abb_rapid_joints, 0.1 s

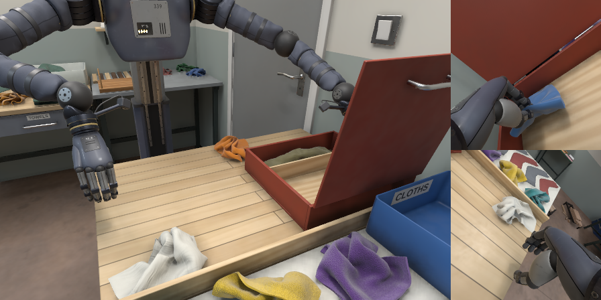R joints 59 52 -83 101 41 -54 55, 548 -225 914, -8 0 -100, 99 13 -8, 48, tips 15 15 124, 21 78 125, 4 78 125, -12 79 122, -28 81 109. L joints 52 52 -70 50 87 -19 -9, 671 499 889, 21 0 -98, -98 -1 -21, 0, tips 14 -37 125, 21 -51 126, 4 -52 126, -12 -47 121, -27 -49 109. Torso joints 809. Base. Camera 1165 -195 1304, -81 37 -46, 41 91 1
T_ROB_R: MoveAbsJ [58.6,52.3,-83.0,101.2,40.9,-53.8,54.6], vmax, fine, tool0;
T_ROB_R: g_MoveTo 48.0;
T_ROB_R: Set_thumb [15.2,15.3,124.3];
T_ROB_R: Set_index [20.8,78.0,125.3];
T_ROB_R: Set_middle [4.2,78.4,125.1];
T_ROB_R: Set_ring [-12.4,79.1,121.8];
T_ROB_R: Set_little [-27.7,81.2,109.4];
T_ROB_L: MoveAbsJ [52.0,52.2,-70.0,50.4,86.8,-18.6,-9.0], vmax, fine, tool0;
T_ROB_L: g_MoveTo 0.0;
T_ROB_L: Set_thumb [14.1,-37.0,124.8];
T_ROB_L: Set_index [21.2,-50.7,125.8];
T_ROB_L: Set_middle [4.1,-51.8,125.7];
T_ROB_L: Set_ring [-12.2,-46.7,121.4];
T_ROB_L: Set_little [-27.2,-48.8,108.7];
Set_torso [809.0];
Set_base [0.0,0.0,0.0];

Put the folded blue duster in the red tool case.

T_ROB_R: g_MoveTo 48.3;
T_ROB_R: Set_thumb [14.9,14.6,124.8];
T_ROB_R: Set_index [21.2,78.9,125.9];
T_ROB_R: Set_middle [3.8,79.0,125.9];
T_ROB_R: Set_ring [-12.4,79.2,121.8];
T_ROB_R: Set_little [-27.0,80.6,108.8];
T_ROB_L: MoveAbsJ [50.7,53.1,-70.4,51.7,86.0,-18.1,-7.7], vmax, fine, tool0;
T_ROB_L: Set_thumb [19.9,-75.0,105.0];
T_ROB_L: Set_index [18.8,-29.4,115.5];
T_ROB_L: Set_middle [5.0,-40.9,120.4];
T_ROB_L: Set_ring [-12.2,-46.6,121.3];
T_ROB_L: Set_little [-27.3,-49.2,109.2];
